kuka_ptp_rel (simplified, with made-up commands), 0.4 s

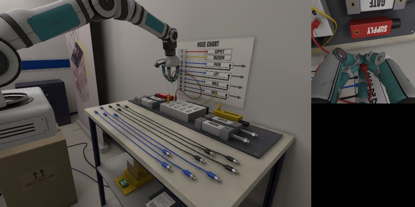R joints -10 54 52 7 58 -25, 821 169 163, 24 15 -96, 81 51 29, 9, tips 0 -13 142, 10 -4 145, 8 8 143, -8 10 143, -12 -3 146. Torso joints 720. Base. Camera 130 -552 324, 59 75 -30, 79 -62 -1

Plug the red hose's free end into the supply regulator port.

PTP_REL {A1 -0.10, A2 1.07, A3 0.91, A4 0.13, A5 -1.98, A6 -0.21}
GRIP(5.5)
